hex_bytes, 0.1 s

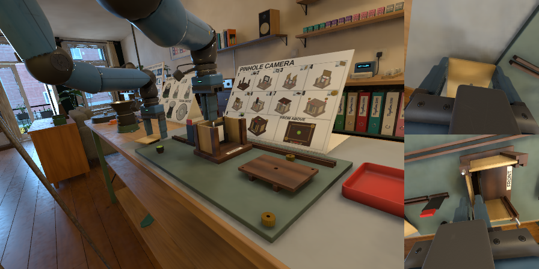R 12 119 603, 0 100 0, 61 0 -79, 14. L -215 208 789, 0 100 0, 80 0 -60, 79. Base. Camera 240, -3 28 96, 99 11 0

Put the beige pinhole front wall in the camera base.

7E57E17A68517746C7DA07E08567A47C883C8E3427800800800
